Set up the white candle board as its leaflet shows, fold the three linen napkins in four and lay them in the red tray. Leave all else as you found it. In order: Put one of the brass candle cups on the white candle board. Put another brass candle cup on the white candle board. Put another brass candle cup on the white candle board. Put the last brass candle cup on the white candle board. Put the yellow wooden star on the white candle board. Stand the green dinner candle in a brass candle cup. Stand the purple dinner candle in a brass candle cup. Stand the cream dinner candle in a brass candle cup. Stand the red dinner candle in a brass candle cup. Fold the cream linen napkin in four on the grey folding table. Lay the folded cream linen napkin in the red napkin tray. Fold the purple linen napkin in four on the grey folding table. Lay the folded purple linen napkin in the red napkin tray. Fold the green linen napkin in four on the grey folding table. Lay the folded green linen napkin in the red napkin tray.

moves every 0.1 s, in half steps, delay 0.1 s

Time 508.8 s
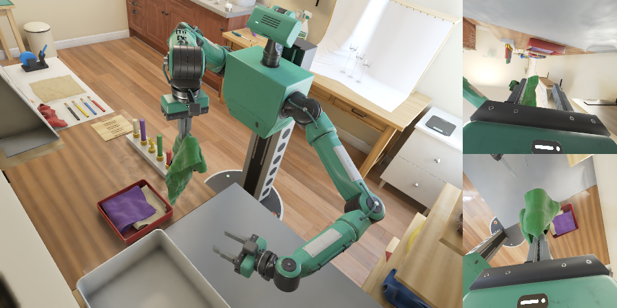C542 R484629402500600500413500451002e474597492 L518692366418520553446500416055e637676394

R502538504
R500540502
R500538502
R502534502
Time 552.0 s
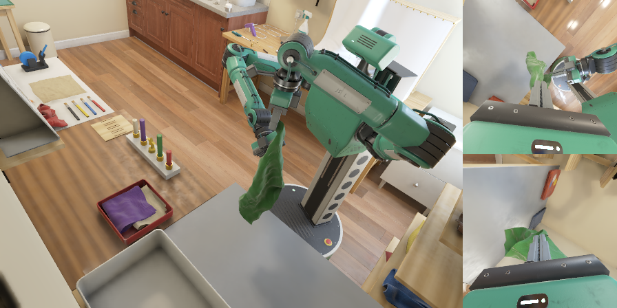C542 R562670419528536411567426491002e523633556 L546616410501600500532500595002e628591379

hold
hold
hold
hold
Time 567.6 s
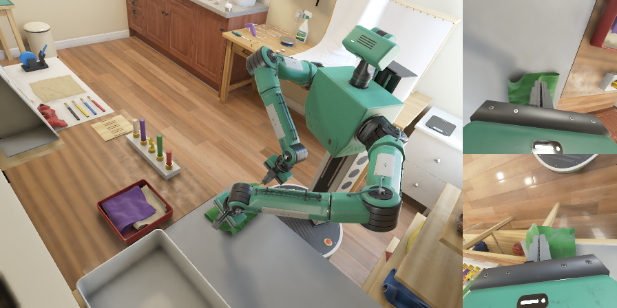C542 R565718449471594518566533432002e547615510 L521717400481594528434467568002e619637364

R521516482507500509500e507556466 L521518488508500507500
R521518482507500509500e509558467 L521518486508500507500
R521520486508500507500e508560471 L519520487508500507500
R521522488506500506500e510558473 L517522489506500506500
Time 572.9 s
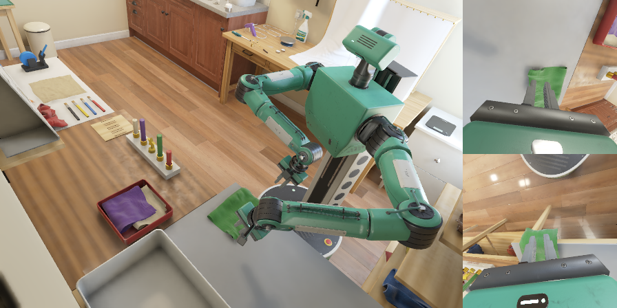C542 R579712444475596513567527431017e539644512 L537709388476591533436460565017e640637355

R502494504498500498500
hold
hold
hold
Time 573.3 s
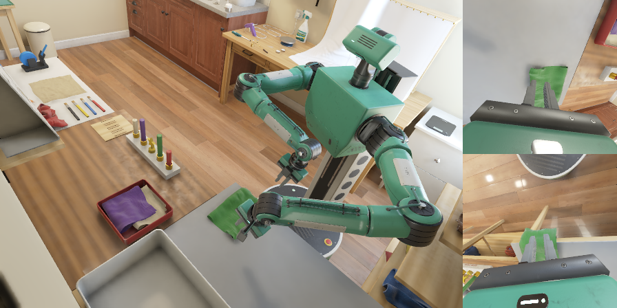C542 R579711444477597511568524430017e538644513 L537707388478593531435463566017e639636356

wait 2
R500498502 L500498504 B500499501
R498498502500502500500 L496498506498502500500 B500498503
R496498504 L492496505 B500497506
R496498504500502500500 L489496507500504500500 B499496508
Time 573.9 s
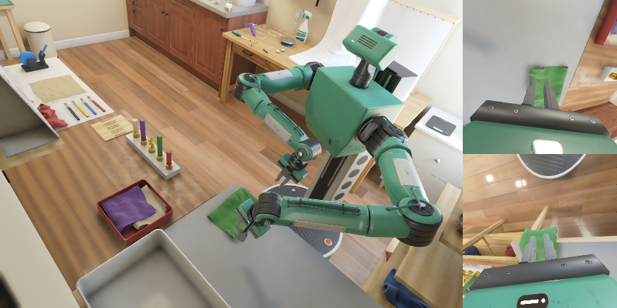C542 R579711444477597511567524430017e537644513 L537707388478593530435463567017e639636356

R496498504500504500500 L487498509 B499495509
R494498504500506500500 L485498511500504500500 B499494511
R492498503498506500500 L483496511500506500500 B500493513
R490500503498506500500 L479498512500506500500 B500492515
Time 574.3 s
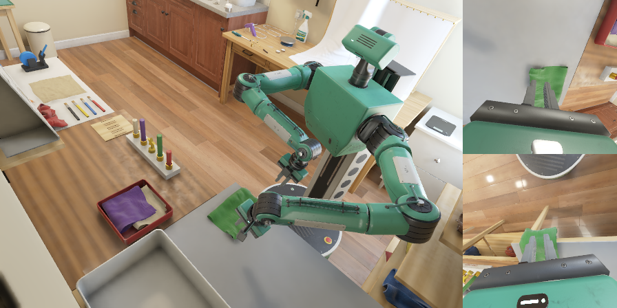C542 R579711444477597511567524430017e537644513 L537707388478593530435463567017e640636359

R488500503500506500500 L477498514500506500500 B499491516
R488498503500506500500 L475498514500506500500 B499490518
R490496503500508500500 L473496516498508500500 B499489519
R488498503500508500500 L471496516498508500500 B499488520
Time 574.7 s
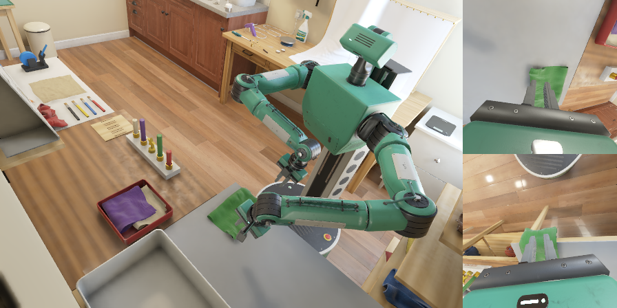C542 R578711444478597511568523430017e535644511 L537707388478593531435463566017e640637363

R486500503500508500500 L469498516500508500500 B499488521
R486498505500508500500 L469498518500510500500 B499488523
R486498503500510500500 L469498516500510500500e459502515 B498488523
R486498503500510500500 L469498518500508502500e457500515 B498487523
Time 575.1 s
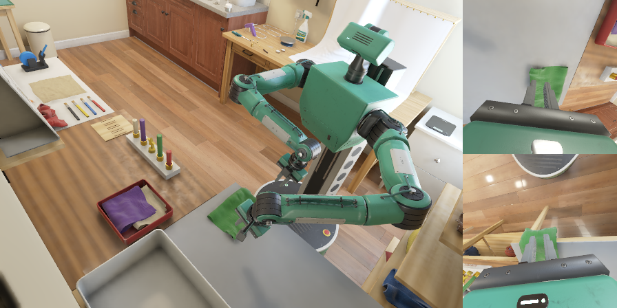C542 R579711444478597511568524430017e533645510 L537707388479593530435463567017e641638370

R484498505500510500500 L466496520500508502500 B499487523
R484498505498508500500 L467498518500510500500 B499487524
R484498503500508500500 L465498515500510500500 B499487524
R486498503500510500500 L467498518500508500500 B499487523
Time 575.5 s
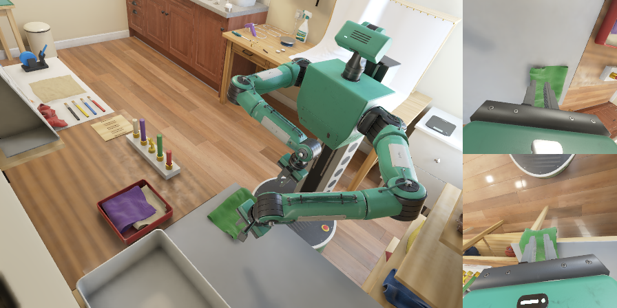C542 R579711444478597511568523430017e530645508 L537707388478593531435463567017e641638377

R486498505500510500500 L469498518498508500500 B499487522
R486498505500508500500 L471498518498508500500 B499488522
R486498503500508500500 L471496518500508500500 B499488521
R486498503500508502500 L473496514500508500500 B499489520
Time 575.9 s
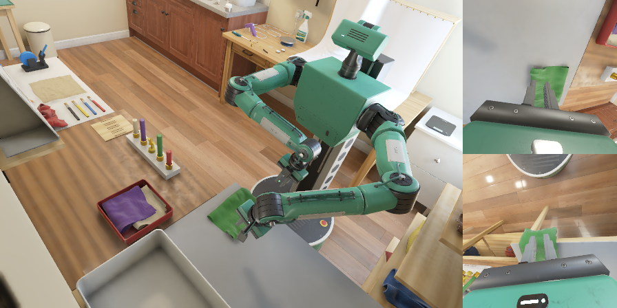C542 R579711444478597511568523430017e528645505 L537707388479593530435463567017e641639384

R488498503500508502500 L473498514500508500500 B499490519
R490498503498506500500 L475498514500506500500 B499491517
R490498503498506500500 L479498512500506500500 B499491516
R490498503500506500500 L479498512498506502500e469502512 B499492514
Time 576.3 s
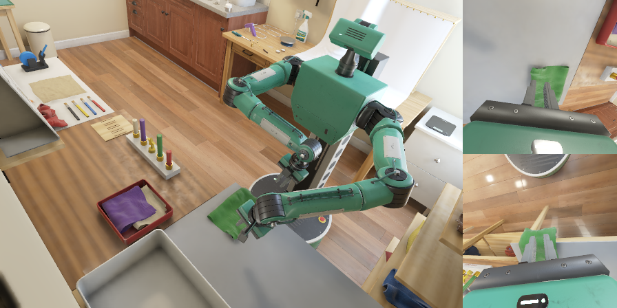C542 R579711444477597511568524430017e526645503 L538707388479593531435463566017e640641390

R492498503500504500500 L481498511498504502500e473498512 B499493512
R492498503500504500500e498496502 L485496509500504500500 B499494510
R494498504500504500500 L489498507 B500495509
R496498502 L491496507500502500500 B500496507
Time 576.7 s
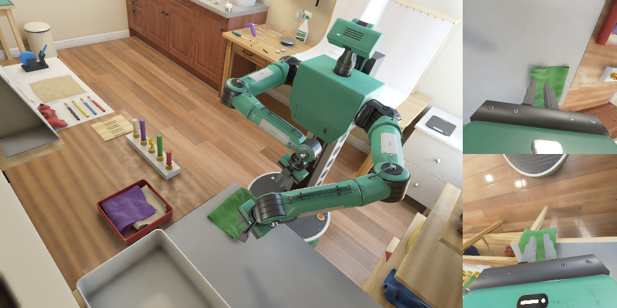C542 R579711444477597511568524430017e525645502 L538707388478593530435463566017e639640394

L496500506500502500500 B500497505
R498498502 L498498504
hold
R500498504500502500500
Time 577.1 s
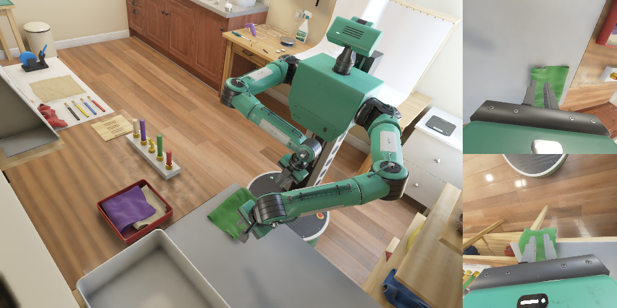C542 R579711444477597511568524431017e524645501 L538707388478593530435463566017e639640395

hold
hold
R495498508498504500500 L506496506498506500500
R491498511496510498503 L511496511494512498504
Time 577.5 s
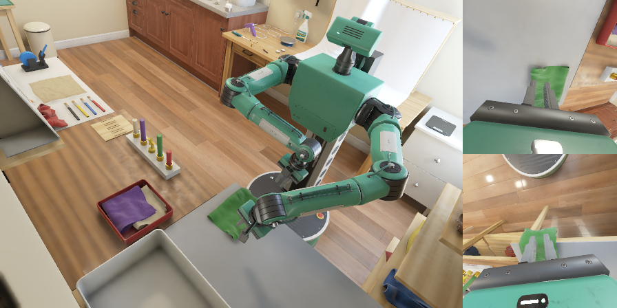C542 R579711444477597511568524430017e524645501 L538707388478593530435463566017e639640395

R489500515494516498500 L517496513490520497500
R484500521492520495503 L523496516488526497503
R482500523492522495500 L527494518488528495500
R480500523492524495500 L527494518486530495503
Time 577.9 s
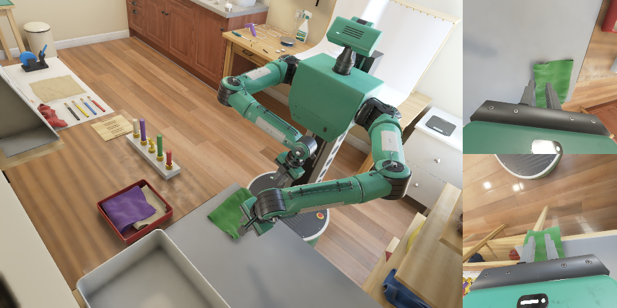C542 R576711447481598509560519422021e520646505 L541707390484595527444468577024e641638395

R482500523492524495500 L525494518486530495500
R482500523490524495504 L527494518488530495503e500482502
R482500523490524495500 L527494516488530495500
R480500523492524495500 L527494516486530495504
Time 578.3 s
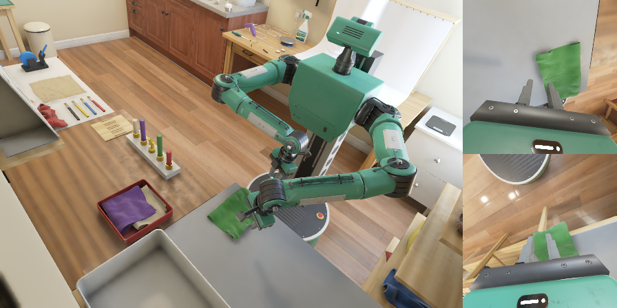C542 R572711451485599506545512411025e514647512 L547706393493598521463478590030e643635395

R482502521492524495500 L527496518486530495500
R484504521492524495505 L525496518486530495503
R484506521492524495500 L523496518486530495500
R485508519490522497504 L523498518488530495503
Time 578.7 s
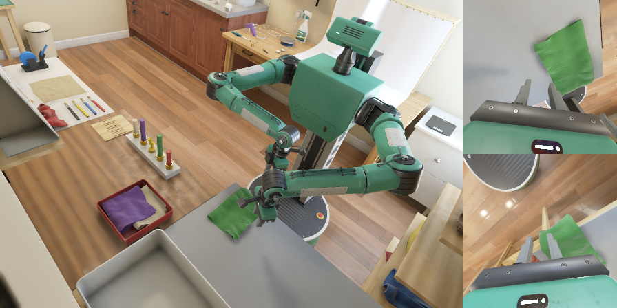C542 R568712456490599501526504403030e507650521 L554706397500600510487490599037e645630394

R485510517488520501500 L523498518488530495500
R485510515486518505504e486500523 L523500520486530495504e500482504
R487510513483518507500 L522500522484530499500
R487510513483516509505 L522500524486530503504
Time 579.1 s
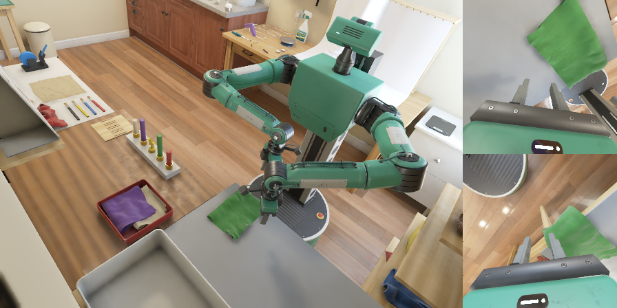C542 R564715459489599494512496401038e504651526 L558706400504600501508499600044e646628394

R487514513483516511500 L524504522486528503500
R489514511483516511504 L522506524484528505504
R489516511483516509500 L520504526484528505500
R489516511481516509504 L520506526486530505504
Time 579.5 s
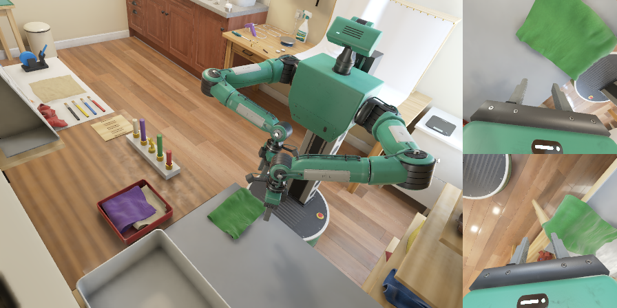C542 R562718461480597484500483401047e502652529 L563707404500599488530511595052e650625394

R489516513481516511500 L518508525486530505500
R489518511483516511505 L518508525484528505504e508490501
R489518511483516511500 L518508527484528505500e504488502
R489516513483516511504 L518508527484528503504
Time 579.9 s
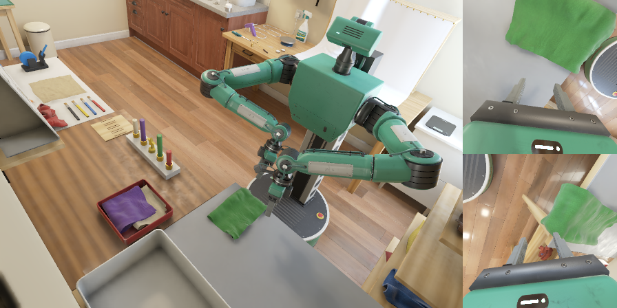C542 R559722463470592474490469405056e501655531 L567709410492597477549523584060e654623393

R489516511481516509500 L518508527486528503500
R491518509481514509505 L518508527486528505504
R491516509483516511500 L518508527486530505500
R491516511483516511504 L518508527484530505504
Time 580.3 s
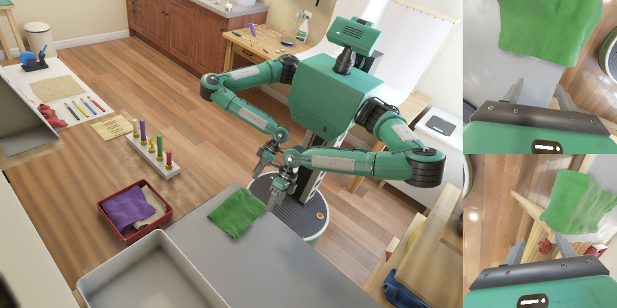C542 R556726465460585465482456412065e501660532 L571711415483593469565534568068e656622393

R491516509483516511500 L518508527484528505500
R491514509481514509503 L516510527486528505504
R493512508479508506500 L516512527486528505500e500502500
R496510504477502506500e499514508 L514512527484528505504
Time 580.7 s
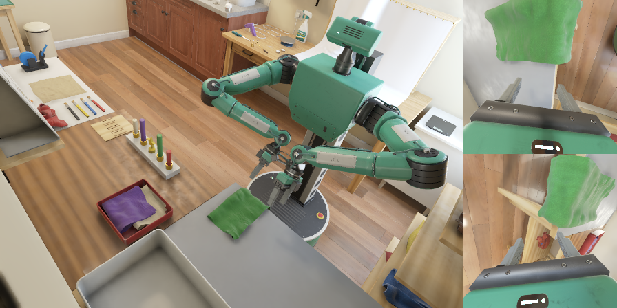C542 R554730467449576460476443422072e503666532 L575713421472589463576544547076e657622393

R498510504477498506500e497508508 L512514527484530505500
R498510502476494504505e495512516 L512516525484528505504e503530492
R500508500476492504500 L510516525487516515500e509550487
R500508500476492504500 L508518525490506527503
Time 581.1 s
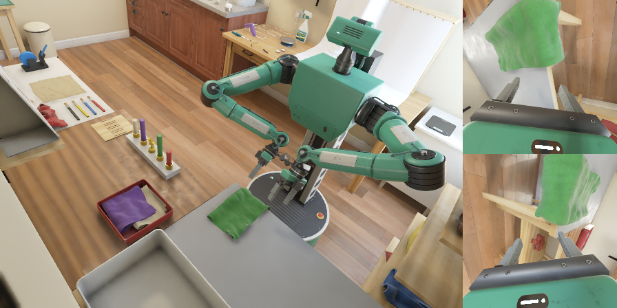C542 R554732468447566447480429433077e502669534 L578717426460582460582552523084e657625392

R500508500476494504500 L506518525492502531500e515576485
R500508502476494504505 L504518522492502531504e521592488
R500506500476492504500 L504520520491500533500e517590491
R500506500476492504500e497508510 L504522522491500533503e514588497
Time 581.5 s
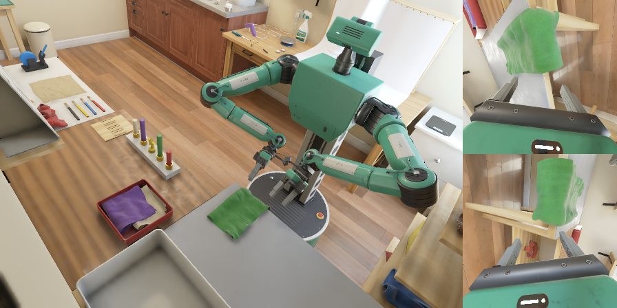C542 R553734467448552433486417447082e502673537 L579721431442569457570570517091e661641389

R500508500476494504500e499520518 L502522522491502533500e512586499
R500506500476494504505e500536532 L502520522491502533504e516588505
R500506502476492504500e499546544 L502522522492502531500e525594510
R502506500476492504500e501548546 L502520522492502531503e529590514
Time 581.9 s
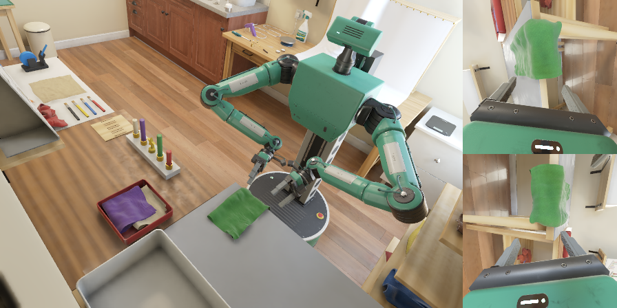C542 R553736467450537421491408462087e502678542 L579726436426549453550586512098e664661389

R500506500476494504500e504548548 L504520522491502533500e519580517
R502504500476494504505e505544544 L504520522491502533504e514574521
R500504502474492504500 L506520523489502533500e510570523
R502506502476492504500 L506520523492502531500e510566525
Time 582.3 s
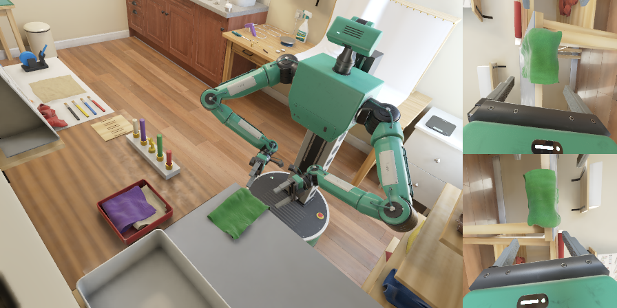C542 R554738467454520414496402480092e502689552 L580731440417527452527596507105e668679393

R502504502478494504500e508526523 L504518520494502530500e508556525
R502504502482496503500e509532535 L505514518494502526503e510550523
R500502502488496501500 L505508514495500518500e509534517
R500500502492498501503 L503506508495500510500
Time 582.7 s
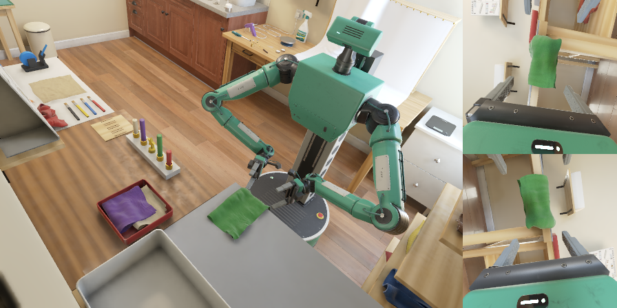C542 R554739467458504409499400496092e504695557 L581735444413505452505600502108e671692399

R500500502496498502500 L502502504
L502500502500500502500
hold
hold
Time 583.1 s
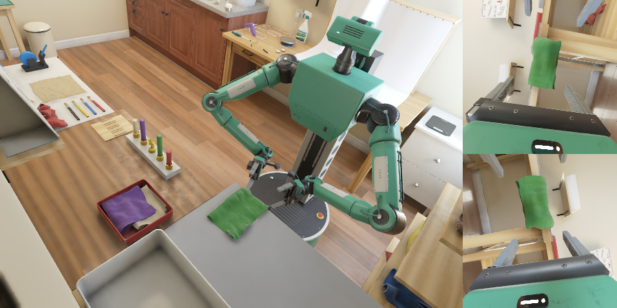C542 R554739467460500408500400500095e504696558 L581736445413500451500600500108e671695400

L500498502
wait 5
R502500500 L502500500
hold
R502498500
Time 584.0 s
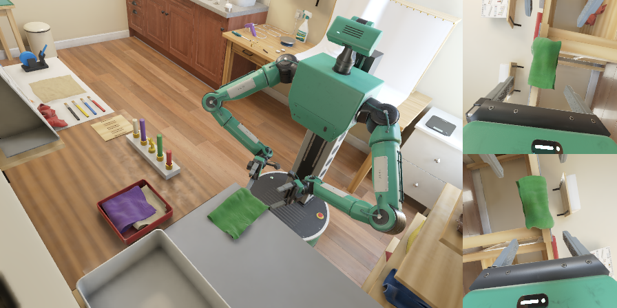C542 R554740467460500409500400500095e504696558 L581736445413500451500600500108e671695400

L500498500
hold
R500498500 L500498500
R503498492 L496500496
R503498484500500500503 L489504489
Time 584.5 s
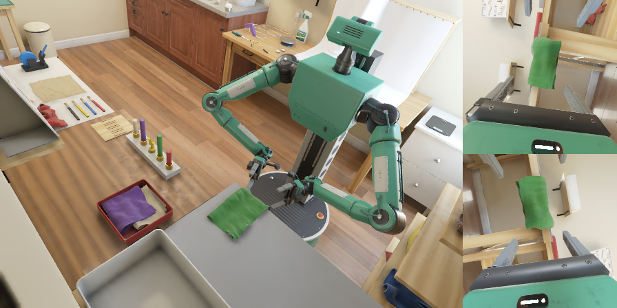C542 R554739467460500409500400500095e504696558 L581736445413500451500600500108e671695400

R506496474 L481508483
R507496466 L476510478
R507496462 L474508474e488490495
R505494462 L472506472e486488493
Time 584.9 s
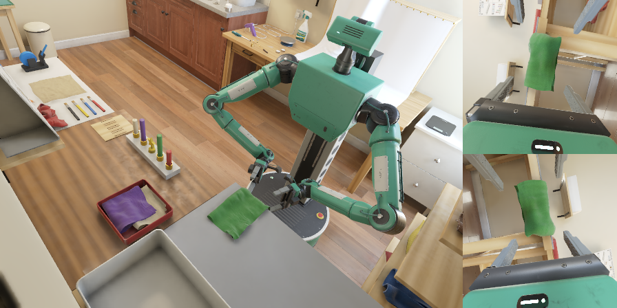C542 R555739460460500409500400500098e506696554 L576738440413500451500600500108e670694400

R495494464 L470502472e488488493
R482496467 L470500472e490486493
R476498468 L470498472e488486495
R474500472 L470498472
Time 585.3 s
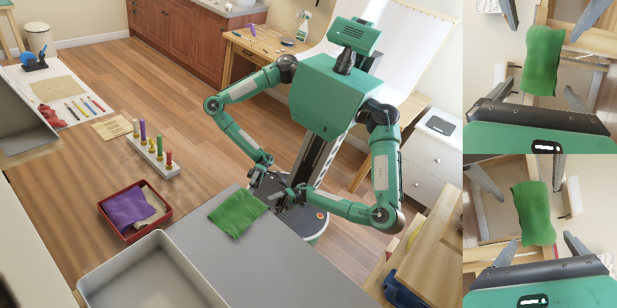C542 R552738452459500409500400500098e507696549 L570739434413500452500600500108e668692398

R474498476 L474498474
R477498480 L480498478
R485498487 L485498487
R490498493 L491498491
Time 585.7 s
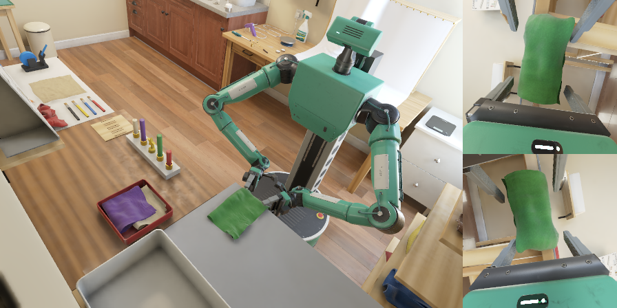C542 R547738446460500409500400500098e506694548 L564739428413500452500600500108e666690398

Re498494494 L496496496
hold
R502498500
hold
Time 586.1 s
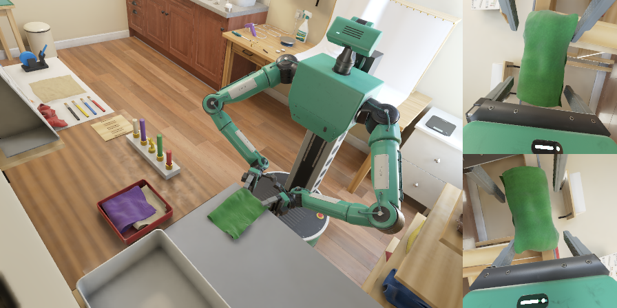C542 R546738446460500409500400500098e506693548 L563739427413500452500600500108e666690398

R500498502498500500496 L500498502500500500495
R500496502 L502496502
R502494502500500500488 L502492502500500500488
R504490504 L504488504
R506488506500500500493 L506484506500500500490e498490496
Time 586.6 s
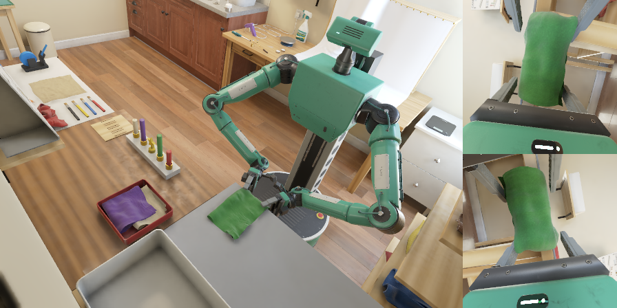C542 R546738446460500409500400500085e506693548 L563738427413500452500600500090e666689397

R507488509 L509484509
R509488511500500500494 L509488511500500500493
R509490511 L511490513
R511492509500500500494 L511490513500500500494
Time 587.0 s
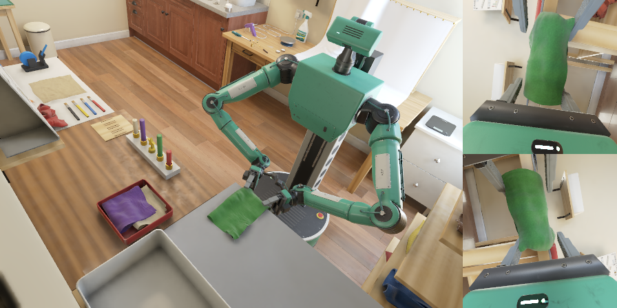C542 R547736447459500409500400500072e505692548 L565736429413500452500600500073e667688397

R511492509 L513490513
R509490511500500500494 L513490513500500500494
R509490511 L513490513
R509490511498500502494 L511490513498500500493
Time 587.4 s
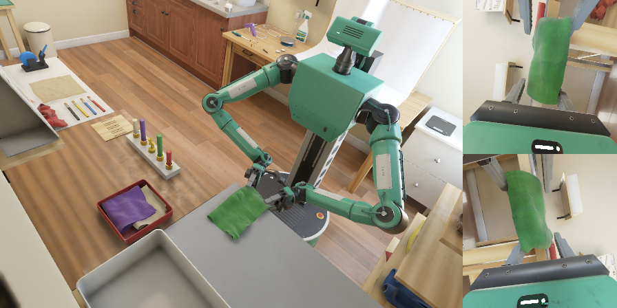C542 R549734449459501409500400499060e505692549 L567734431413501452500600500061e668688397

R509490509 L511490513
R507490509500500500493e498494496 L511488513500500502493e498496498
R507488509 L511488511
R507486509500500500492 L509488511500500500490
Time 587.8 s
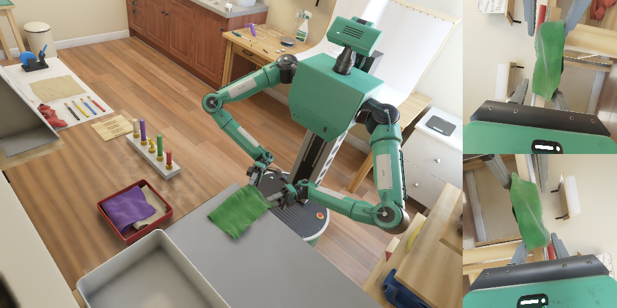C542 R551732451459500409500400500047e505692549 L570732434413500452500600500047e669688397

R507486509 L509486511
R506486506500500500493 L509484509500500500490
R504488504 L506486506
R504488502500500500496 L502486504500500500496
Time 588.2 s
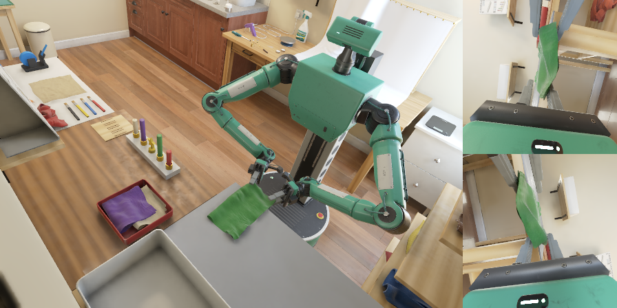C542 R553730452459500409500400500032e504691549 L572729436413500452500600500027e670687396

R502492502 L500490502
R500494502 L500494500
hold
hold
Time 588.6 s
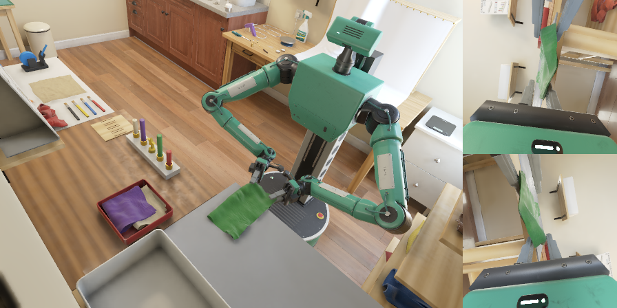C542 R553728452459500409500400500028e504691550 L572727436413500452500600500023e670687396

hold
R500500502500500500492 L500500502500500500493
R500502502500500500490 L500500502500500500484
R500504502500500500490 L500502502
R502504500498500500491 L502504502498500500495
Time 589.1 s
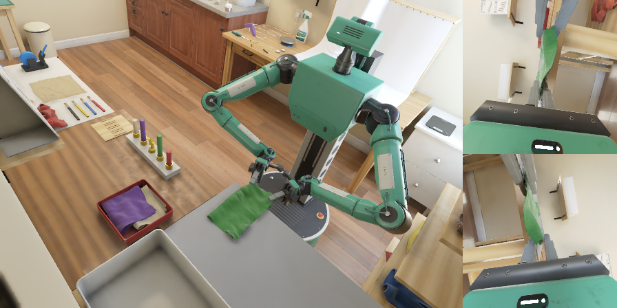C542 R553728452459500409500400500018e504691550 L572727436413501452500600500005e670687396

R502502500498500500491
R500500502500500500492 L500502502
R500498502500500500495 L500500502
R502498502500500500495
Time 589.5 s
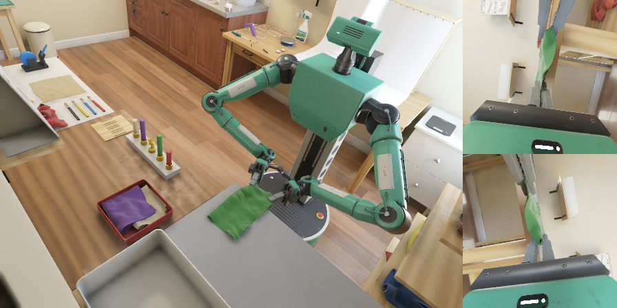C542 R553729452459500409500400500011e504692550 L572728436413500451500600500002e670687396

hold
hold
hold
hold
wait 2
